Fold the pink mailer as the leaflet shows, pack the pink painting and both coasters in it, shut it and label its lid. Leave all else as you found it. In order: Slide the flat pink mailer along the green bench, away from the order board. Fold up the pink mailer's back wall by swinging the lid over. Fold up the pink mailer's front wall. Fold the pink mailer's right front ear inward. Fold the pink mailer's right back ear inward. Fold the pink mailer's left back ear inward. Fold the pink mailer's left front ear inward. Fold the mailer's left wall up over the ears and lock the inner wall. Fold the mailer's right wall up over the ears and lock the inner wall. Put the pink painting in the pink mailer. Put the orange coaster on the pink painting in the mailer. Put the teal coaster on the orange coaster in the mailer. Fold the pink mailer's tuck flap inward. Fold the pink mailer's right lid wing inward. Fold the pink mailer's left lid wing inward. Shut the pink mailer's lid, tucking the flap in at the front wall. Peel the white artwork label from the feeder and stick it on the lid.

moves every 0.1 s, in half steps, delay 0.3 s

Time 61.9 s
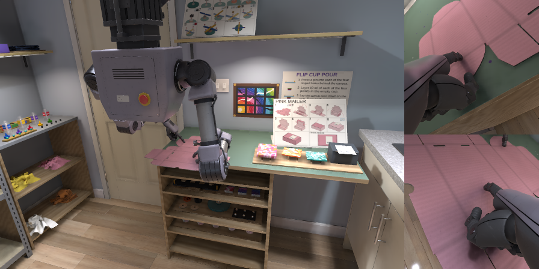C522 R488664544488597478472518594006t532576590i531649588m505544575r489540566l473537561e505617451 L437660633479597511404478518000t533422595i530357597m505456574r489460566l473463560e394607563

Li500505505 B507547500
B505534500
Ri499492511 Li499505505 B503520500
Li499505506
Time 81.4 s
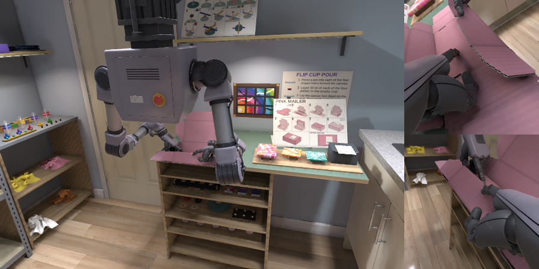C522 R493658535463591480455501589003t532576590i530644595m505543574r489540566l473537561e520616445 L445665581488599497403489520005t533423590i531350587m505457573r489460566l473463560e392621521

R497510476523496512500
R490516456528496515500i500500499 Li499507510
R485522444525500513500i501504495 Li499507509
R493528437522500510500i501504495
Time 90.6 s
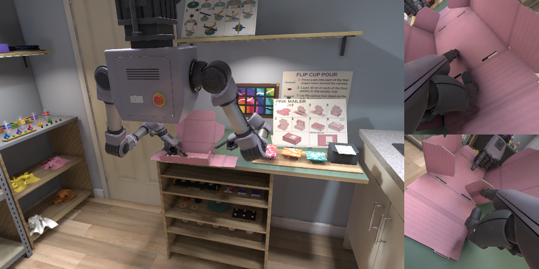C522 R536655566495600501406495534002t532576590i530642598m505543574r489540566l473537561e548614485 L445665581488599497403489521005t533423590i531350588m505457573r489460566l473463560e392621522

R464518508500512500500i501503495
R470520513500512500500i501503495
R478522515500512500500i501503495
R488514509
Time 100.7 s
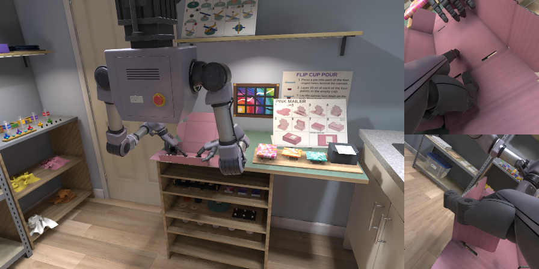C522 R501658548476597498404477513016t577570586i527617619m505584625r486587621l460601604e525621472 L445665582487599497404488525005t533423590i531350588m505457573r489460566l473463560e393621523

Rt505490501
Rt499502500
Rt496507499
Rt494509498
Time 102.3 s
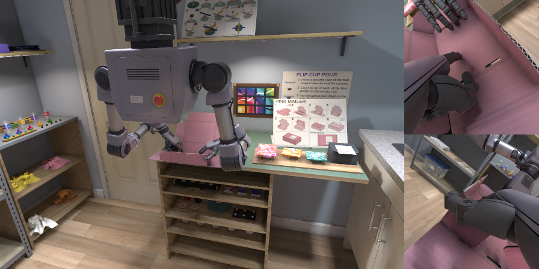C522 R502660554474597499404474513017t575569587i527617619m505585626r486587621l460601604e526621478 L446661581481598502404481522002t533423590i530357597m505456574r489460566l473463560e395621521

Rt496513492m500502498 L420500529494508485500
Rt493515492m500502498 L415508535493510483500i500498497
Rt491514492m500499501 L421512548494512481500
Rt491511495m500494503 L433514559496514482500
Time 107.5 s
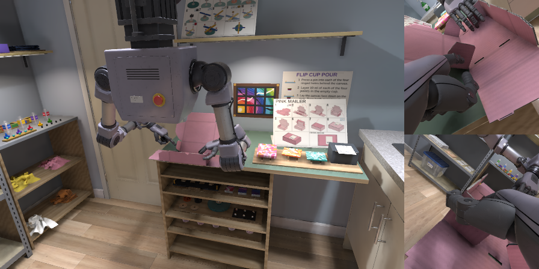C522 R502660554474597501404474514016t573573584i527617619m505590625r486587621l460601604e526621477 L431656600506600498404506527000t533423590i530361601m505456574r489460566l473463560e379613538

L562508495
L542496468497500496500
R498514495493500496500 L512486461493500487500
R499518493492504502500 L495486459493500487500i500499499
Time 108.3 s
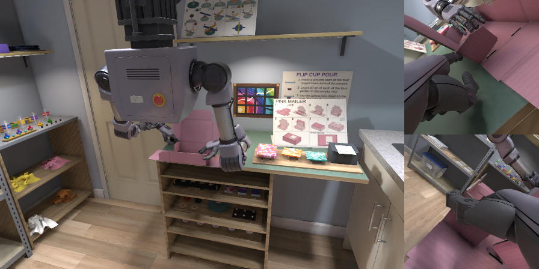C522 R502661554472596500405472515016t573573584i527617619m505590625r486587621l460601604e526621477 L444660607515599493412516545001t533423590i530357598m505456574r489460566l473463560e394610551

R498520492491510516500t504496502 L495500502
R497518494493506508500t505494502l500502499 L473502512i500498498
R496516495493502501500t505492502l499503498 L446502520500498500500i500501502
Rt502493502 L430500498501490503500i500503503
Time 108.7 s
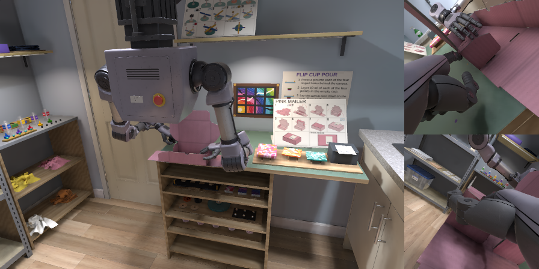C522 R502662553457591499412459524015t572574584i527617619m505591625r486587621l460601604e528621476 L443659604515599492412517545002t533423590i530356595m505456574r489460566l473463560e392612549

Rt501494501r500500501 L428498465502482505500i500503503
Rt499498501 L431500435501476507500
Rt496502499l499503498 L435496423501472507500
Rt496504499r500499500l500501500 L436494417502470508500
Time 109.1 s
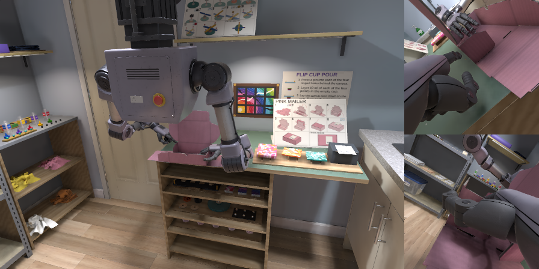C522 R501662553453588500415455527022t577567586i527617619m505590625r486587621l460602603e528621475 L434659607515599493411517542002t533423590i530355595m505456574r489460566l473463560e386610549

Rt497502499r500499499 L438494418502470508500
Rr500498499l500499501 L436496417501470507500
Rt499500500r500497499l500498501 L438496418502472505500
L444500415500480504500
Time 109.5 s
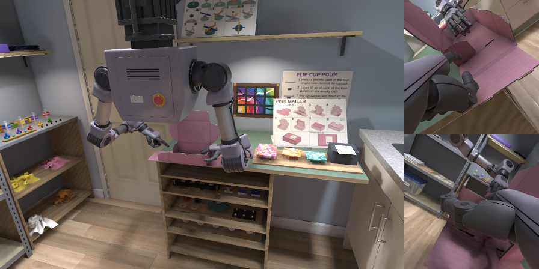C522 R501662553453588500415455527023t575566586i527617619m505591626r486588622l460603603e528621475 L420658592510599497403511524002t533423590i530357596m505456574r489460566l473463560e365611529

L457504413499488502500
Rr500499501l499503498 L484510412
L507512420500498500500
Rr500501501 L514510449
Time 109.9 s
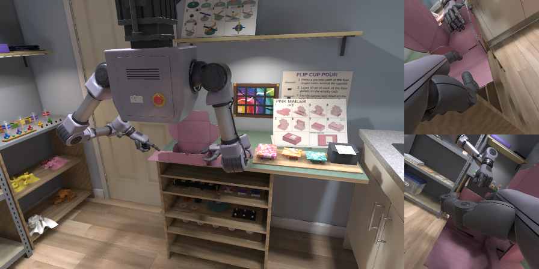C522 R501662553453588500415454527023t575565586i527617619m505590625r486586621l461599605e528621475 L407657574505600500400505504002t533423590i530357596m505456574r489460566l473463560e342596512

Rm500493500r500501501l499504498 L505504482
hold
Rl499504498 L498500499
Rr500499500l499504497
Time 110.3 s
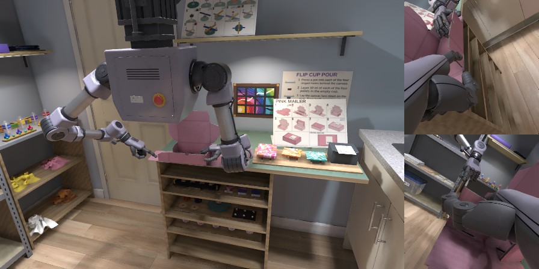C522 R501662553453588500415454527024t575565586i527617619m505591626r486587621l461599605e528621475 L406659558505600500400505501002t533423590i530357596m505456574r489460566l473463560e335588502

Rr500498500
Rr500497499
L498500499
R498514495r500499500l500499501
hold
L498502499
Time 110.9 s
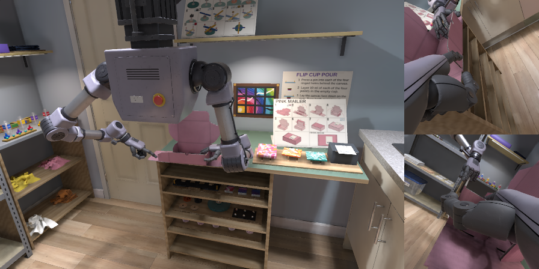C522 R501662553453588500415454527024t575565586i527617619m505590625r486587621l460603603e528621475 L406659558505600500400505502002t533423590i530357596m505456574r489460566l473463560e335588502

Rr500499501l500499500
L512500491500498500500
Rl500501500 L537498477500492500500
Rr500498501l501496502 L540498485
L522498514500500500500
L508496541500508500500
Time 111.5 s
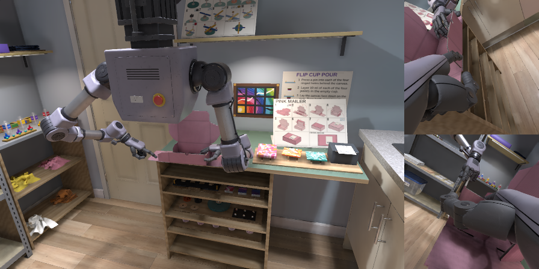C522 R501662553453588500415454527024t575565586i527617619m505591626r486587622l461601604e528621475 L407659558505600500400505501002t533423590i530357596m505456574r489460566l473463560e335589501

L509496546500510500500
L516498543500510500500
Rr500499499l500502499 L520498543500510500500i500501502
Rl500501500 L527498538500510500500i500503504
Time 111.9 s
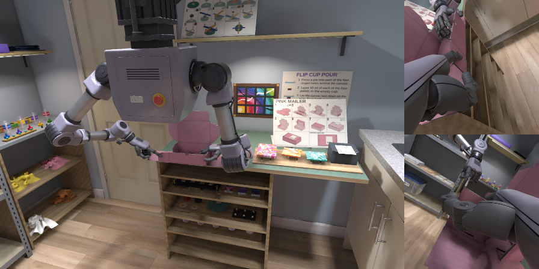C522 R501662553453588500415454527024t575565586i527617619m505591626r486587622l461597605e528621475 L413659560505600500400505501002t533423590i530357596m505456574r489460566l473463560e341595501

Rl500499501 L535498533500508500500i500503504
Rr500498499 L538498523499508502500i500501501
Rr500498500l499502499 L541498518499510502500i501497497
Rr500498501l498507496 L543500510500510500500i501494493
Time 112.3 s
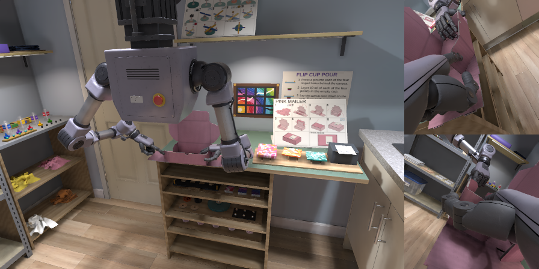C522 R501662553453588500415454527023t574566586i527617619m505591625r486587621l461598605e528621475 L417658569505600500401505509001t533423590i530358599m505456574r489460566l473463560e350604508

Rr500499502l498509495 L540500501500508500500i501493491
Rr500500501l499502499 L538500493500508500500i501496495
Rl500501500 L538500489500510500500i501496495
Rl501498501 L534502480500510500500i501496495
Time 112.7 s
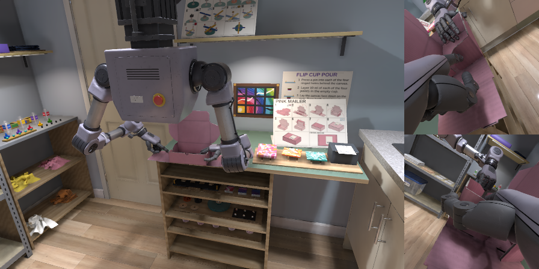C522 R501662553453588500415455527024t574565586i527617619m505591625r486587621l461600604e528621475 L426658573505600499401505516002t533423590i530357598m505456574r489460566l473463560e361611512

Rl500498501 L529500477500510500500i501497495
L519500478500508500500i501497495
Rl499503498 Li500499498
Rl499504498 L500502496i500504505
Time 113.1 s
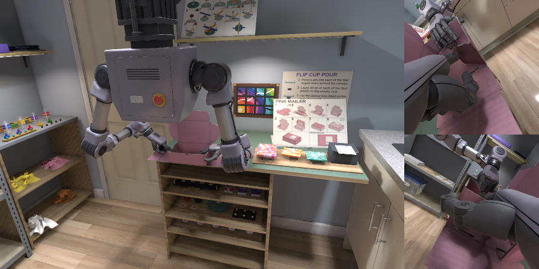C522 R501662553453588500415454527024t575565586i527617619m505591626r486587622l460601603e528621475 L434658571505600499403505523003t533423590i531353593m505456574r489460566l473463560e370616512

Li499509511
Li499509510
Li499508508
Li500504505
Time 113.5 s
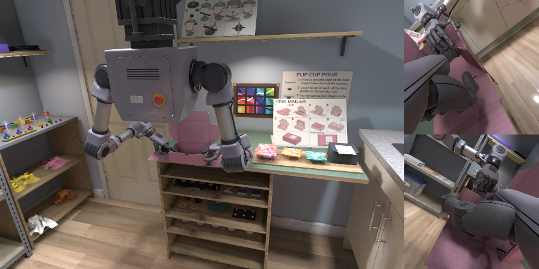C522 R501662553453588500415454527024t575565586i527617619m505591626r486587622l461600604e528621475 L436658568505600499404505526004t533423590i531352591m505456574r489460566l473463560e373617511

Li500502503
Li500499499
Li501493492
Li501491489
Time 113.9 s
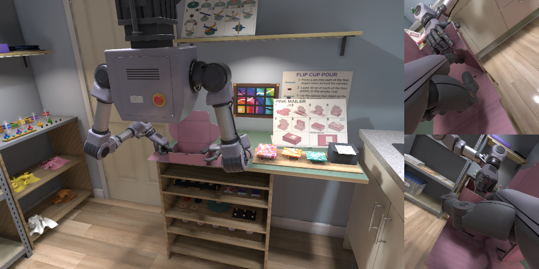C522 R501662553453588500415454527024t575565586i527617619m505591626r486587622l460603603e528621475 L436658568505600499404505526000t533423590i530363603m505456574r489460566l473463560e373617510

L485500508500496500500i501491489
L461498522500488500500i501493491
L439498524500482500500i500498498
L429500509500480500500i500503504
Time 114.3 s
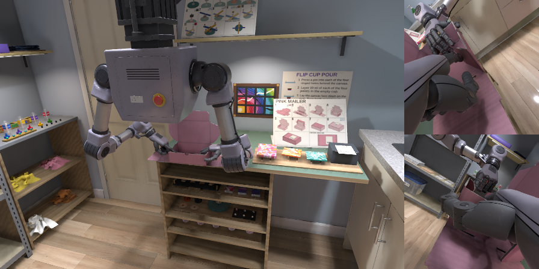C522 R501662553453588500415454527024t575565586i527617619m505591626r486587622l460603603e528621475 L436658568505600499404505526001t533423590i530357597m505456574r489460566l473463560e373617510

L435508490505480496500i499505507
L449514472512480486500
L459520462517480482500
L463522459519478481500i500501501
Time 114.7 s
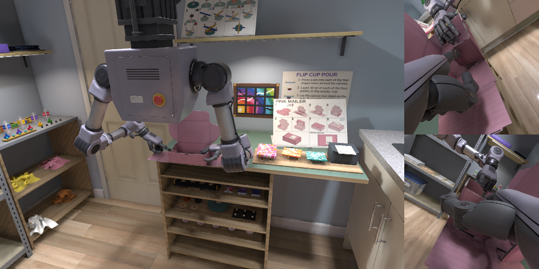C522 R501662553453588500415454527024t575565586i527617619m505591626r486588622l460603603e528621475 L425658572505600499401505515004t533423590i531353592m505456574r489460566l473463560e360611511

L463524459521474482500
L460526460519472483500
L455528462517470486500
L453528465514468487500
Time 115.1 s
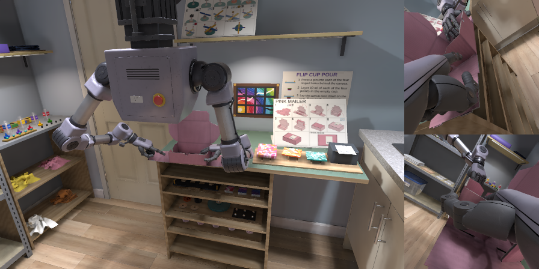C522 R501662553453588500415454527024t575565586i527617619m505591626r486588622l460603603e528621475 L416662566516598511401516501002t533423590i530357597m505456574r489460566l473463560e345599499

L454530471513468489500
L454534475513466489500
L457538479513466489500
L458542482514468487500
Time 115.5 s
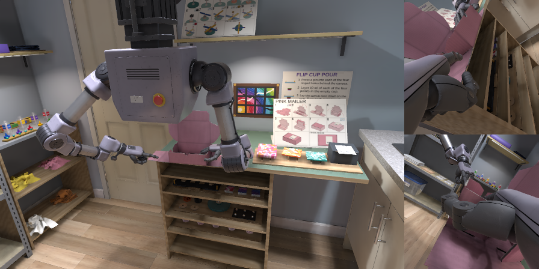C522 R501662553453588500415454527024t575565586i527617619m505591626r486588622l460603603e528621475 L407667559523594527406528482002t533423590i530357597m505456574r489460566l473463560e342591482

L463542484517470486500
L466544486520472484500
L477534492517478486500
L490516497
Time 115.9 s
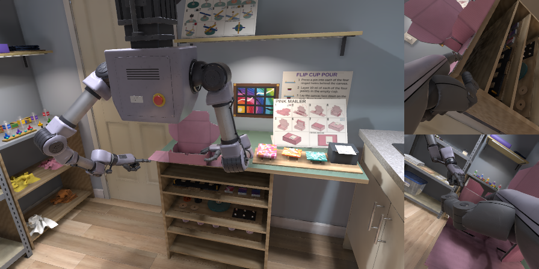C522 R501662553453588500415454527024t575565586i527617619m505591626r486588622l460603603e528621475 L397674555523588541415539463002t533423590i530357597m505456574r489460566l473463560e350591469

L496504498503496499500
hold
hold
L515498515
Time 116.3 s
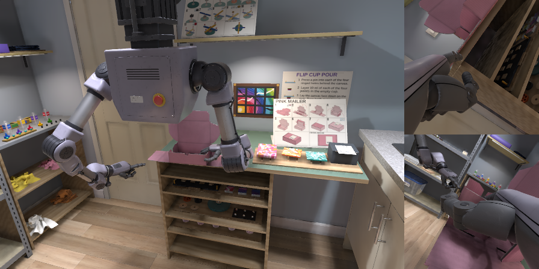C522 R501662553453588500415454527024t575565586i527617619m505591626r486588622l460603603e528621475 L392681553523582553426550456002t533423590i530357597m505456574r489460566l473463560e359596465

L528498529
L534498534
L531496531499502502500
L523482529500504504500
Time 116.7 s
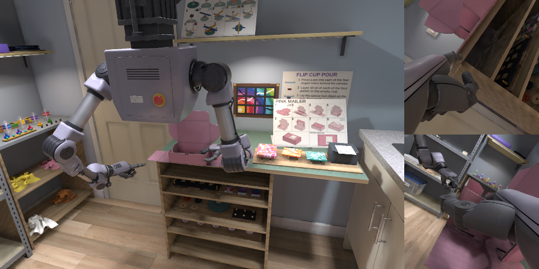C522 R501662553453588500415454527024t575565586i527617619m505591625r486588622l460603603e528621475 L393681554523581553426550455002t533423590i530357597m505456574r489460566l473463560e360597465

L514466524498508504500
L505454523495516504500
L500450525494524506500
L502452530494530503500
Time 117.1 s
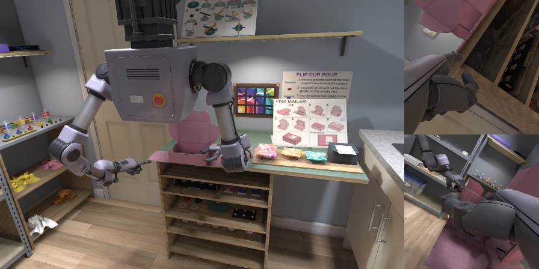C522 R501662553453588500415454527024t575565586i527617619m505591626r486588622l460603603e528621475 L400679561522582553425549456002t533423590i530357597m505456574r489460566l473463560e362600467

L507460533493532501500i500499499
L512464536493534501500
L515470535493536501500i500498498
L518474535491536500500
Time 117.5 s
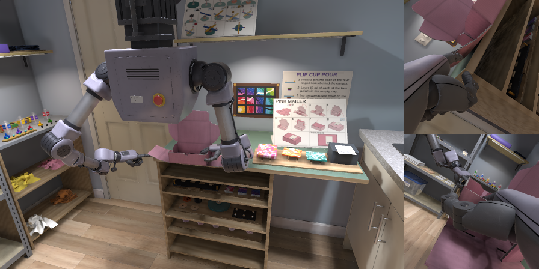C522 R501662553453588500415454527024t575565586i527617619m505591625r486588622l460603603e528621475 L401670566527585546417545467001t533423590i530357597m505456574r489460566l473463560e351596475

L519474533490534501500i500498497
L520474529488534500500i501497496
L524474527488534500500i501497495
L526476523487534500500
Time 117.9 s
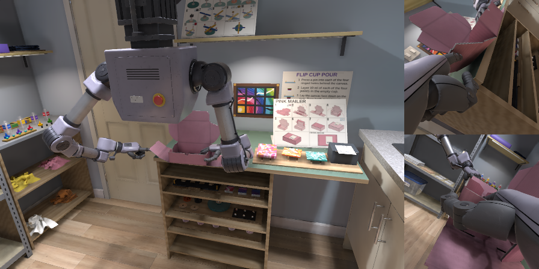C522 R501662553453588500415454527024t575565586i527617619m505591625r486588622l460603603e528621475 L405663574537587533410543487002t533423590i530357597m505456574r489460566l473463560e344596491

L528476520487534500500
L535472515486532501500i500500501
L544470508483530502500i500502503
L554470497481524501500i500504505
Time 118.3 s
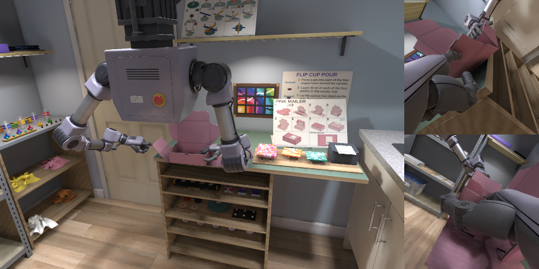C522 R501662553453588500415454527024t575565586i527617619m505591625r486588622l460603603e528621475 L410658579542589516409542507002t533423590i530355595m505456574r489460566l473463560e346601505

L556474489481516501500i500504505
L536486492488508500500
L515494497i500500501
Li501497496
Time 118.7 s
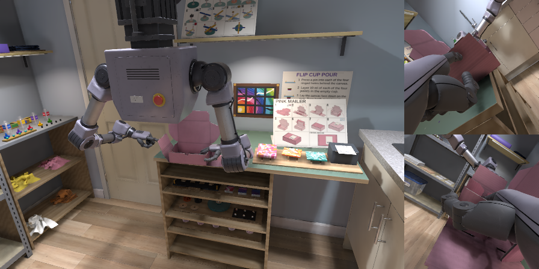C522 R501662553453588500415454527024t575565586i527617619m505591625r486588622l460603603e528621475 L419652580543590496412543521001t533423590i530358598m505456574r489460566l473463560e356607517

Li501496494
hold
Li501496494
L502496496498500499500t490541531i497526521
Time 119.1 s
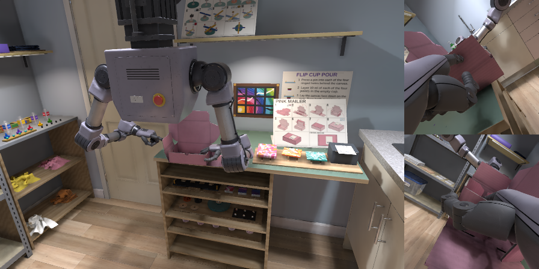C522 R501662553453588500415454527024t575565586i527617619m505591625r486588622l460603603e528621475 L424650579542590490413543523000t533423590i530359600m505456574r489460566l473463560e360610519

L509490491497500496500t482562535i494553530
L518486487498500495500i495552525
L525484488498498495500i497534509
L525484491t497510500i499516501
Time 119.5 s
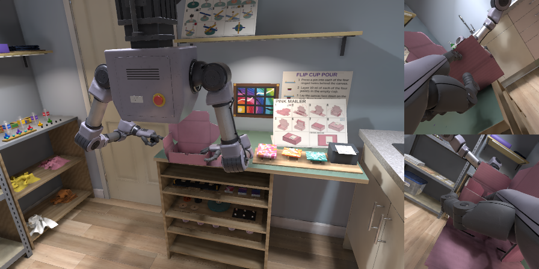C522 R501662553453588500415454527024t575565586i527617619m505591625r486588622l460603603e528621475 L424649579543590489413544522007t532430599i530361601m505456574r489460566l473463560e360610519

L525484491497500496500t499507500i499509500
L524488490498500495500t500501500i500503500
L524492490498500495500t500502500i500502500
L525494491498500495500t500503500
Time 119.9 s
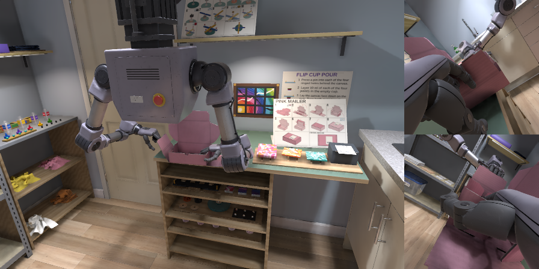C522 R501662553453588500415454527024t575565586i527617619m505591625r486588622l460603603e528621475 L429646577546588489414547521033t515485625i524416626m505456574r489460566l473463560e361611518

L525496491t500498499i500505499r500500499l500500499
L525498491500500496500t500492499i499509499m500500497r500500497l500500498
L526496489498500495500t500498500i500498500m500500501r500500499l500499500
L527496488i501494501m500500501r500500501l500500501
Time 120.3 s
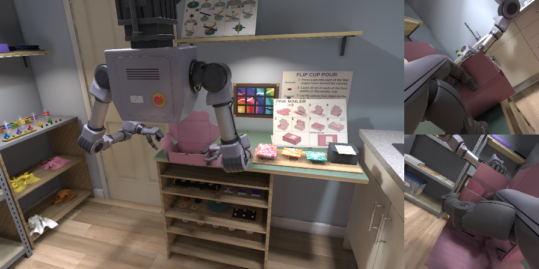C522 R501662553453588500415454527024t575565586i527617619m505591625r486588622l460603603e528621475 L434644575549586487416550521034t515488625i523422626m505456574r489460566l473463560e365613516

L529498488499500497500i501491501l500500501
L531500489498500495500t500501500i501494500
L531502489498500495500i501495500
L530502491498500495500i501493501
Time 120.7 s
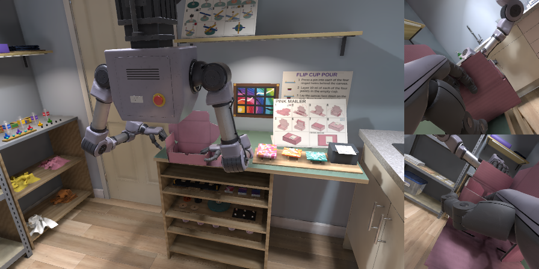C522 R501662553453588500415454527024t575565586i527617619m505591625r486588622l460603603e528621475 L440643573551585487418553520029t515485624i523425625m505456574r489460565l473462559e369615515

L534504489i501490501
Rl500499501 L534504489500500496500i501486502
Rr500499500l500498501 L531506489500500496500i501488501
Rr500498499l501497501 L523508492500500504500
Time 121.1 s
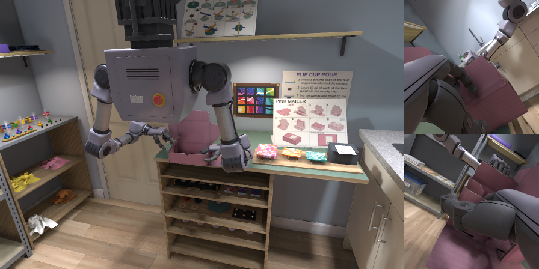C522 R501662553453588500415454527024t575565586i527617619m505590625r486587622l460603603e528621475 L446643571555583486420556520028t515486624i523429624m505456574r489460566l473463560e374617513

Rr500497499 L516510495504500518500
Rr500496499l501496502 L511510497507500529500i500500499
Rr500497500l501496502 L511510497509500534500i500501500
L511508497509500534500i500502500
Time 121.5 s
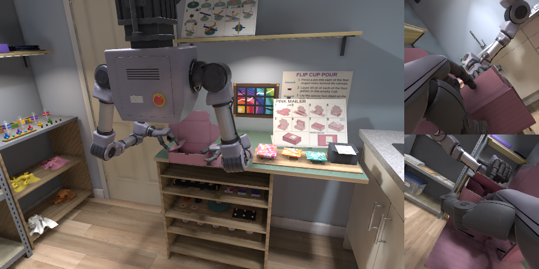C522 R501662553453588500415454527024t575565586i527617619m505590625r486588622l461601604e528621475 L453643569555582486420557520035t515486624i524415626m505456574r489460566l473463560e380619512

L509508496508500532500i500503500
L509508496510500533500i500502500
L511510497509500534500i500502500
L512510495507500533500
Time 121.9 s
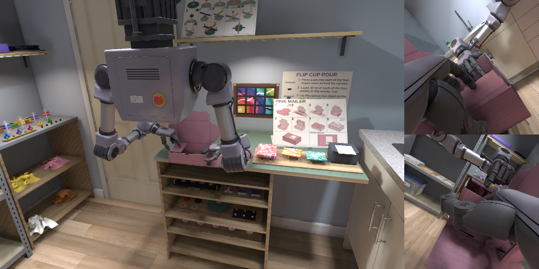C522 R501662553453588500415454527024t575565586i527617619m505590625r486587621l462596606e528621475 L454646569535593491410537523034t515486624i524418626m505456574r489460566l473463560e383620512

L512510495507498533500
L509508496506498526500
Li500500501
hold
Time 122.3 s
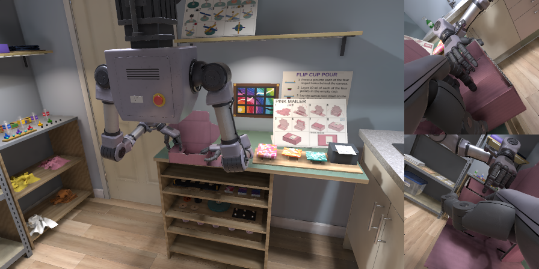C522 R501662553453588500415454527024t575565586i527617619m505590625r486587621l462596606e528621475 L456648568512599497404512525032t515486624i523421625m505456574r489460566l473463560e392622512

Rr500500501l499503499
Rr500501501l500502500 Li500499500
Rr500501502l500502499 L500506500502496505500t500497500i500505500
Rl499504498 L502510501504488518500t500495500i499506499
